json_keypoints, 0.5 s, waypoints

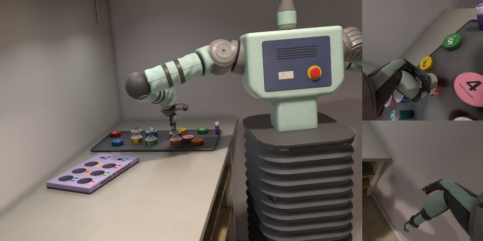R 378 -136 163, -1 0 -100, 100 0 -1, 81, tips 13 -10 103, 18 89 104, 3 90 105. L 334 415 36, 0 0 -100, -99 11 0, 0, tips 15 -31 90, 16 -43 91, 6 -37 53. Base. Camera -1452 465 544, 97 -5 -25, -7 -99 -8
{"right": {"points": [379.0, -136.2, 283.4, 328.1, -136.3, 163.6, 428.7, -136.3, 163.1], "thumb": [12.7, -10.4, 103.3], "index": [17.8, 89.0, 104.3], "middle": [3.4, 89.6, 105.3]}, "left": {"points": [333.4, 414.6, 155.7, 323.8, 415.9, 35.7, 343.7, 413.7, 35.7], "thumb": [14.8, -31.1, 89.9], "index": [16.0, -43.5, 90.6], "middle": [5.8, -37.3, 53.0]}, "base": [0.0, 0.0, 0.000]}

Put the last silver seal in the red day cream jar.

{"right": {"points": [378.9, -135.9, 283.3, 328.5, -135.9, 163.4, 429.1, -135.9, 163.2], "thumb": [12.6, -10.3, 103.3]}, "left": {"points": [333.1, 414.4, 154.7, 319.9, 416.1, 34.7, 346.6, 413.2, 34.8], "thumb": [14.8, -23.4, 90.8], "index": [15.0, -52.5, 91.2], "middle": [5.8, -36.8, 55.0]}, "base": [0.1, 0.1, 0.000]}
